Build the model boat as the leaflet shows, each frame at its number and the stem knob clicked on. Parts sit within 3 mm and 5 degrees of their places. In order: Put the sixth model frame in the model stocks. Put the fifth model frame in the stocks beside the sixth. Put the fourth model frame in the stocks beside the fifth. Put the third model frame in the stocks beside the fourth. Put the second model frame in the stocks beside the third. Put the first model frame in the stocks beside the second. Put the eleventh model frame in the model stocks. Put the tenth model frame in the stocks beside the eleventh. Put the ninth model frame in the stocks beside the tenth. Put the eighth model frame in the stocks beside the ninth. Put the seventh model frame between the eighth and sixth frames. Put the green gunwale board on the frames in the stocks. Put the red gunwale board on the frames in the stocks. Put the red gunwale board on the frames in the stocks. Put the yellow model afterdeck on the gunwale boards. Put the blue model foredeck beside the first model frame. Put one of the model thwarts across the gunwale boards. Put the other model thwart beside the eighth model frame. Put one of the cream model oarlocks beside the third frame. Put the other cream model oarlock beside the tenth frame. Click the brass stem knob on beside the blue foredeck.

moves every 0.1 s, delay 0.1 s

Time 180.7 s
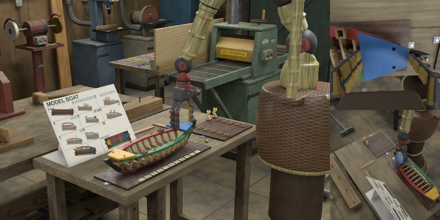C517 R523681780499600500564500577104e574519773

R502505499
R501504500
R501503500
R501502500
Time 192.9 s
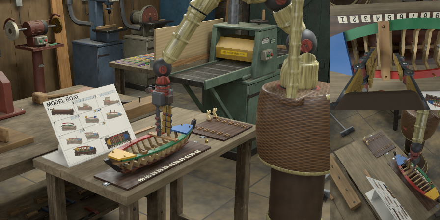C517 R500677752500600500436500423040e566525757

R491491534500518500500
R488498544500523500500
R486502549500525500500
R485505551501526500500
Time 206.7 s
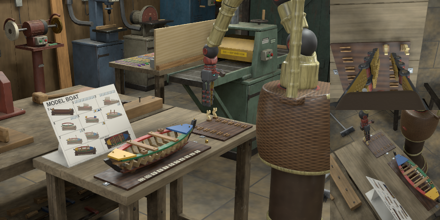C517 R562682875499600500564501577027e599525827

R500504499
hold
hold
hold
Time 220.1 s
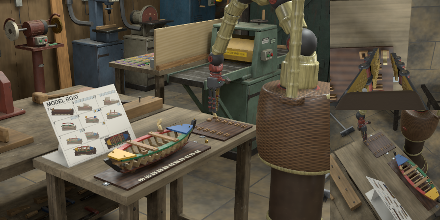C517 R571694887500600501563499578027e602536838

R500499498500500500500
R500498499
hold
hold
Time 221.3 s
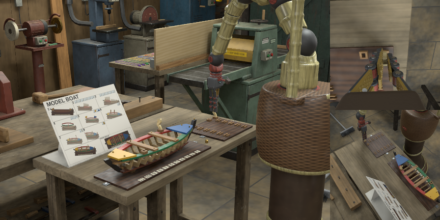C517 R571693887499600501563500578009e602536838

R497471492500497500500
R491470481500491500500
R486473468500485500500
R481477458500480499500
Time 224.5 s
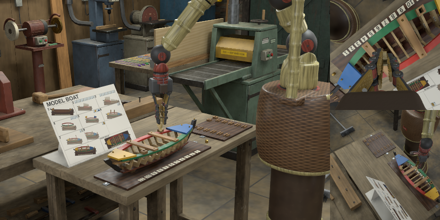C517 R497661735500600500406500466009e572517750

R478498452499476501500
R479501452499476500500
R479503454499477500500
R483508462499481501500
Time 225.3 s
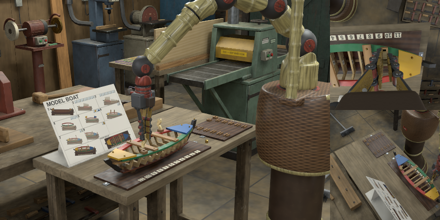C517 R482667704500600500436500423009e562533733

hold
hold
hold
hold
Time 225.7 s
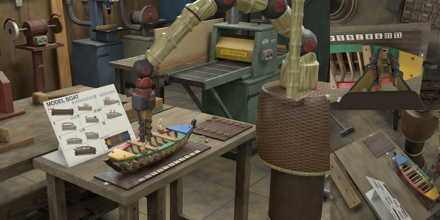C517 R482668705499600499436499423009e561534733

R502498500
R503497501
hold
hold
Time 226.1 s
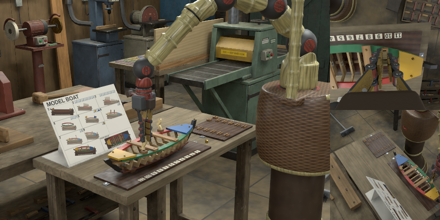C517 R482668705499600499436499423009e562534733

hold
hold
R502500500501500500500
R503501499
R503503499501499501500
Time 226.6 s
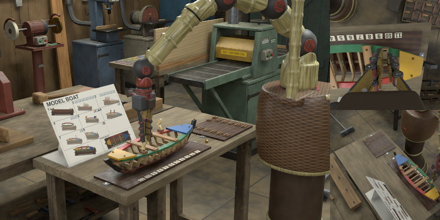C517 R482669705500600500436499423009e562534733

R503503500
R503504500
R502503500
R502504500
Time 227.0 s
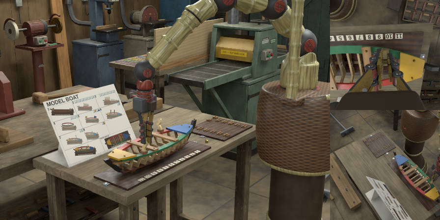C517 R483671704499600500437500423009e561535732

R502503500
R502503500
R502502500
R502501500
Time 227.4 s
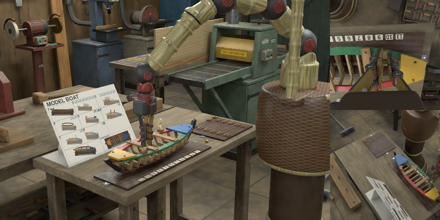C517 R483673704499600501437500423009e561537731

hold
R501500500
hold
hold
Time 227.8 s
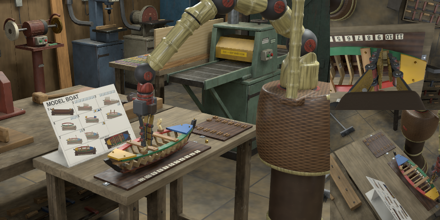C517 R483673704499600501437500423009e561537731

R502498500
hold
hold
hold
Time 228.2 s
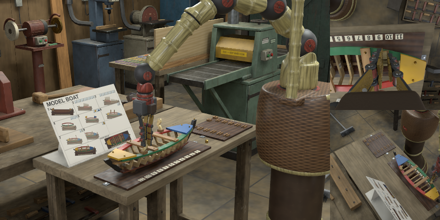C517 R483673704499600501437500423009e561537731

R502498501500500500514
hold
hold
hold
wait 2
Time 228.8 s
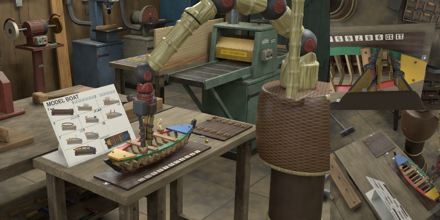C517 R483673704499600501437500423016e561537731

hold
hold
R502496500
R502490500
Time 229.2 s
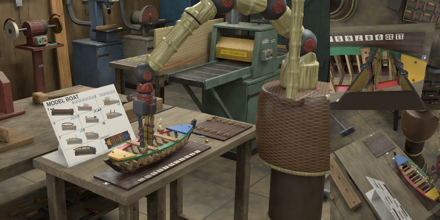C517 R483673704499600501437500423023e561537731

R502482500500500500509
R501472500
R504469503
R509472510
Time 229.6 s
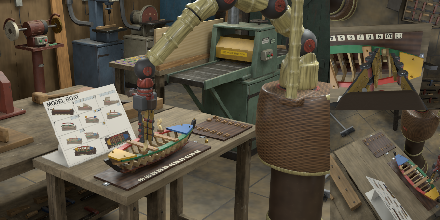C517 R483667704499600501437500423023e563532732

R517480520501501500500
R524487531500503500500
R530493538500504500500
R533499543500504499500
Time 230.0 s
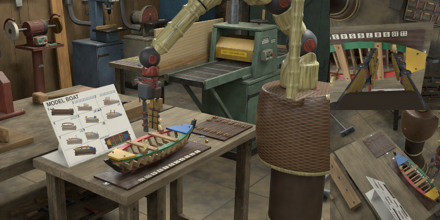C517 R489658712498600501435499424032e569522737

R533503543500503499500
R533506542500503499500
R533508542501503500500
R533508542501503500500
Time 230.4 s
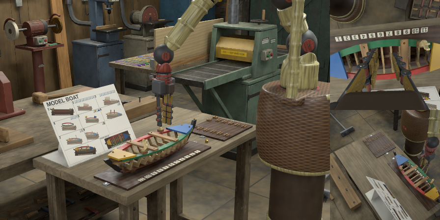C517 R502660730499600500431499427032e575515746

R534509542501504499500
R533510542500504499500
R533510542500503500500
R533510542501503500500
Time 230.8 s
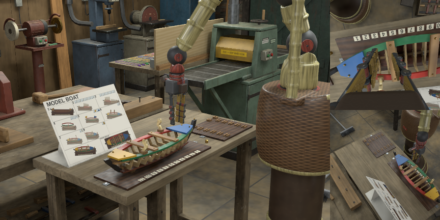C517 R516664748499600500427499431032e580511755

R533510542501503499500
R532510541500504499500
R532511541500504500500
R532512542501503500500
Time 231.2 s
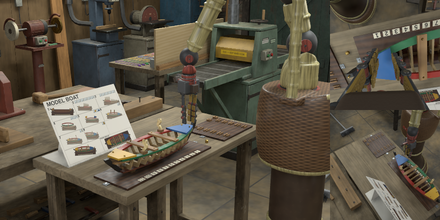C517 R530670767499600500424499435032e584510765

R533514541501503499500
R531517540501503500500
R530522538501503500500
R527528534501503500500
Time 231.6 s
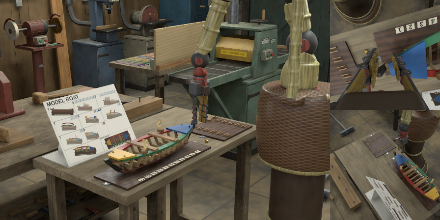C517 R543676784499600500421499439032e586511776

R523534528
R516537520501502500500
R510535512
R505526505
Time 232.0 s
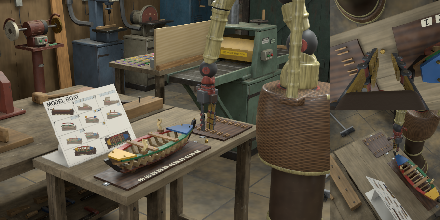C517 R553691797499600500419499442032e581521787

R502514501
R501504499500500500500
hold
hold
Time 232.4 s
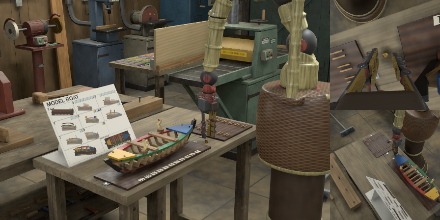C517 R553699798500600500419500442032e578528790

R501499501
hold
hold
hold
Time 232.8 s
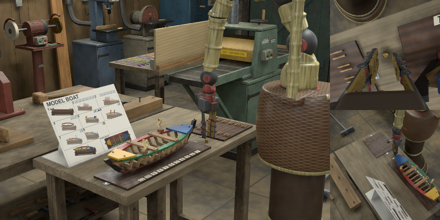C517 R553699798500600500419500442032e577528790

R501499500
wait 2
R500501501
R499505502
R499510502
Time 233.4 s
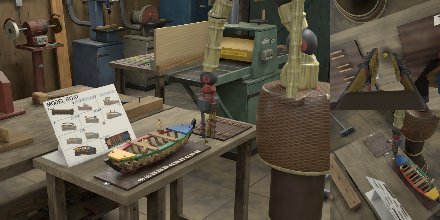C517 R553699798500600500419500442032e577529790

R501512501
R501510500
R502507499
hold
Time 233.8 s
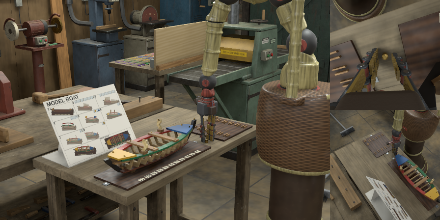C517 R553705799500600500419500442032e575533791

hold
hold
R501499501500500500475
hold
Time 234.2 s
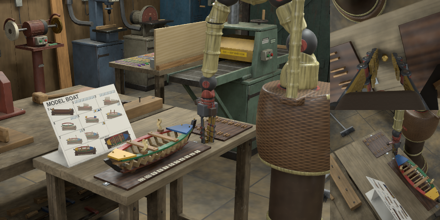C517 R553705799500600500419500442032e574534791

hold
R501498500
hold
hold
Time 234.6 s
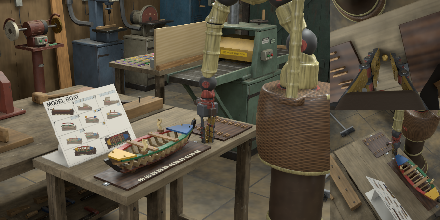C517 R553706799500600500419500442022e574534791

hold
hold
hold
hold
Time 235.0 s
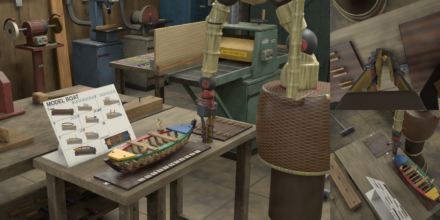C517 R553706799500600500419500442013e574534791

R501497500
R501493500
R502486500
R501473500
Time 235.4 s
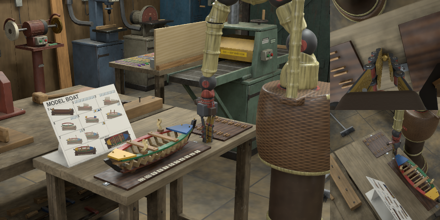C517 R552705799500600500419500442012e574533791

R500462500
R498453500
R494449499
R488449499
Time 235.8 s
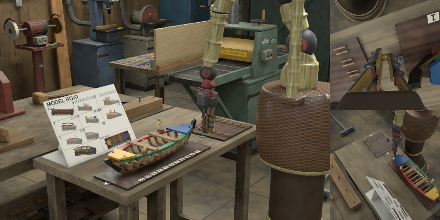C517 R552690799499600500419500442012e582521788

R482452498
R477462497
R475473497
R480489498
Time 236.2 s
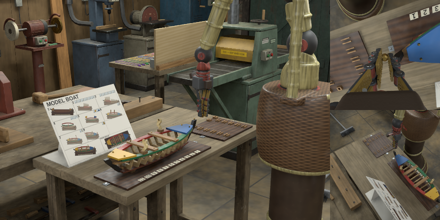C517 R545671798499600500419500442012e590508783

R486501499
R495509499
R499509500
R502506500
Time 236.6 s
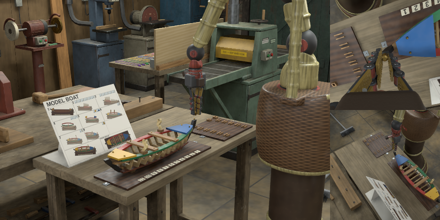C517 R538670797500600500419500442012e587509782

hold
hold
hold
hold
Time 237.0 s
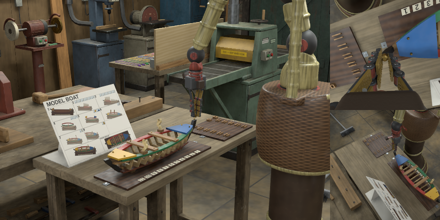C517 R538672797500600500419500442012e586511783

hold
R501498500
R499498502
R499500502
R500502501
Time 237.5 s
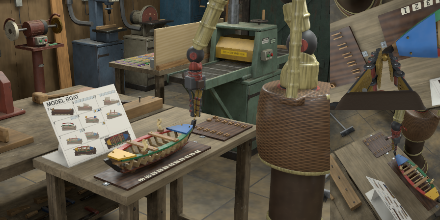C517 R537672797500600500419500442012e586511783

R501503500
R501503500
R502503500
R502503500
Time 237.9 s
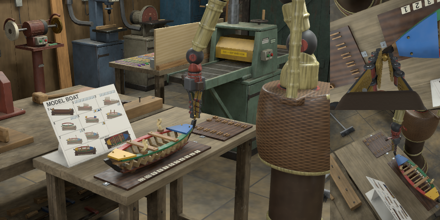C517 R537674797500600500419500442012e585512783

R501503500
R501502500
R501501500
hold
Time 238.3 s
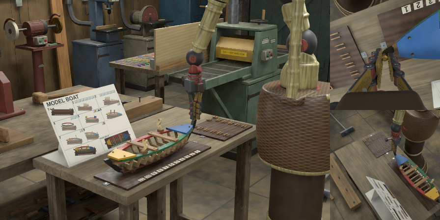C517 R537676797500600500419500442012e584513783

hold
hold
R501502500
R501505500
R501507500
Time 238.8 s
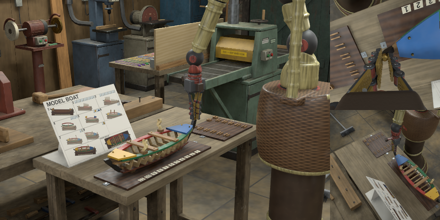C517 R537676797500600500419500442012e583513783

R502508500
R502508500
R501507500
R501503500
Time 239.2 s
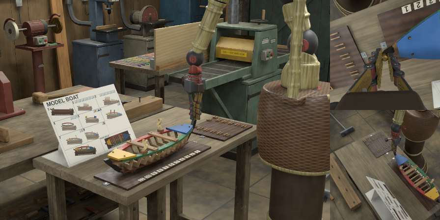C517 R537676797500600500418500442012e583514784

R501500500
R501499500
hold
hold
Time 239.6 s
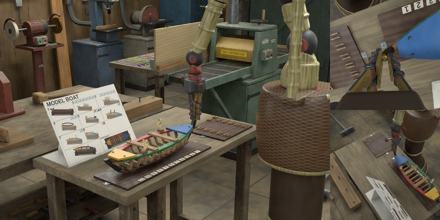C517 R537676797500600500419500442012e583514784

R501498500
hold
R501497500
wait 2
R501497500500500500516
